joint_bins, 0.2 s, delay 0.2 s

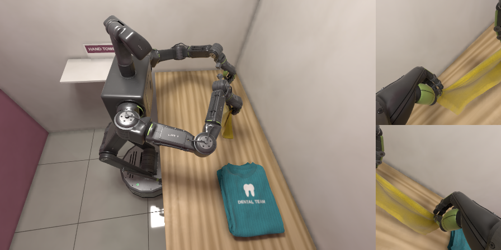R joints 83 16 -75 94 48 -88 70, 551 12 262, 3 5 -100, 100 4 3, 0, tips 16 44 122, 22 58 126, 5 56 125, -13 50 122, -27 51 110. L joints 61 47 -43 102 54 -83 34, 562 240 261, 4 -5 -100, -99 12 -4, 0, tips 15 -47 121, 22 -58 126, 2 -55 125, -12 -50 121, -28 -52 109. Torso joints 461. Base. Camera 233 -625 1020, 7 56 -82, 100 -2 7

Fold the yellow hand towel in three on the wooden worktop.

132 130 132 136 133 121 129 0 128 128 128 128 128 128 128 128 128 128 128 128 128 128 128 132 129 131 137 132 119 134 0 128 128 128 128 128 128 128 128 128 128 128 128 128 128 128 128 128 128 128
